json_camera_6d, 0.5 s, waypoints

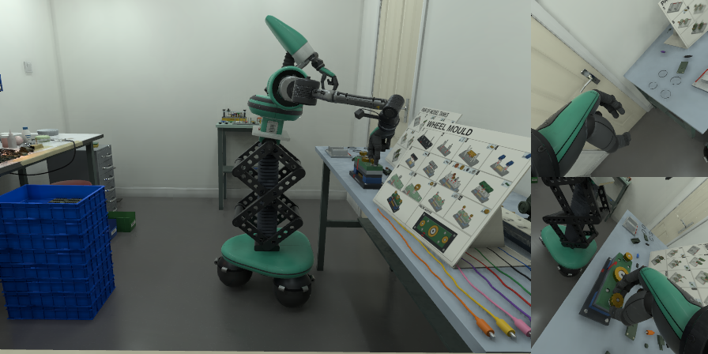R 392 -63 1259, -1 96 27, 6 -27 96, 23, tips 15 27 125, 24 65 126, 6 65 125, -10 40 66, -21 39 60. L 383 -528 2129, 0 96 26, -97 -7 24, 36, tips 15 -21 124, 24 -72 125, 6 -73 126, -10 -40 66, -21 -39 60. Base. Camera 1164, 2 -97 -26
{"right": {"position": [0.392, -0.063, 1.259], "rotation": [-0.998, -0.024, 0.051, 0.055, -0.268, 0.962], "gripper": 0.023, "thumb": [0.015, 0.027, 0.125], "index": [0.024, 0.065, 0.126], "middle": [0.006, 0.065, 0.125], "ring": [-0.010, 0.040, 0.066], "little": [-0.021, 0.039, 0.060]}, "left": {"position": [0.383, -0.528, 2.129], "rotation": [-0.250, 0.254, -0.934, -0.968, -0.070, 0.241], "gripper": 0.036, "thumb": [0.015, -0.021, 0.124], "index": [0.024, -0.072, 0.125], "middle": [0.006, -0.073, 0.126], "ring": [-0.010, -0.040, 0.066], "little": [-0.021, -0.039, 0.060]}, "base": [0.000, 0.000, 0.000]}

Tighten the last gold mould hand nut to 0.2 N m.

{"right": {"position": [0.392, -0.063, 1.260], "rotation": [-0.715, -0.197, 0.671, 0.699, -0.184, 0.691], "gripper": 0.005, "thumb": [0.017, 0.046, 0.119], "index": [0.022, 0.055, 0.123], "middle": [0.006, 0.058, 0.122], "ring": [-0.010, 0.040, 0.061], "little": [-0.020, 0.040, 0.056]}, "left": {"position": [0.383, -0.529, 2.130], "rotation": [-0.250, 0.254, -0.934, -0.968, -0.070, 0.241], "gripper": 0.036, "thumb": [0.015, -0.021, 0.124], "index": [0.024, -0.072, 0.125], "middle": [0.006, -0.072, 0.125], "ring": [-0.010, -0.040, 0.065], "little": [-0.021, -0.039, 0.060]}, "base": [0.000, 0.000, 0.000]}
